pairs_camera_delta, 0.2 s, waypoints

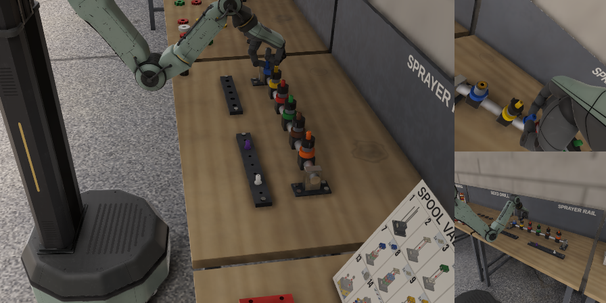R 130 -269 1645, 1 82 57, 100 -6 7, 1, tips 23 41 128, 25 68 130, 8 54 76, -13 52 68. Base. Camera 1685, -1 -82 -58

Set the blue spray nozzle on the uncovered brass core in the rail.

position x=+9 y=-29 z=+42 rotation rx=+0.3 ry=-1.4 rz=-1.2 grip=-1 thumb thumb_x=+1 thumb_y=+4 thumb_z=-2 index index_x=+1 index_y=-5 index_z=-2 middle middle_x=+0 middle_y=+0 middle_z=+0 ring ring_x=+0 ring_y=+0 ring_z=+0 | base forward=+0 left=+0 turn_left=+0.0
